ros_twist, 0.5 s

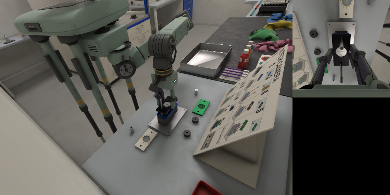R 515 -115 104, 0 0 -100, -99 14 0, 47. Base. Camera 722 -529 532, -46 62 -64, 86 48 -16

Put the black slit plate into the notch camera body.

twist: {linear: {x: 0.000, y: 0.000, z: -0.002}, angular: {x: 0.00, y: 0.00, z: 0.00}}
gripper: {position: 0.060}
cmd_vel: {linear: {x: 0.000, y: 0.000}, angular: {z: 0.000}}
